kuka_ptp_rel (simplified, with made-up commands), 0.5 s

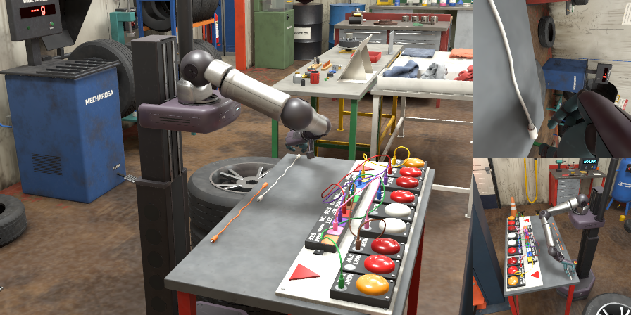R joints 1 110 69 85 136 -43 29, 259 459 37, -5 75 -65, -100 -7 0, 12, tips 15 27 124, 15 66 125, 6 44 74, -10 40 66, -22 39 60. Torso joints 878. Base. Camera 877 -1640 764, -37 87 -33, 92 38 -2

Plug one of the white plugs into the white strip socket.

PTP_REL {A1 -0.47, A2 2.39, A3 -1.79, A4 -4.44, A5 7.37, A6 -1.15, A7 -5.43}
GRIP(12.4)
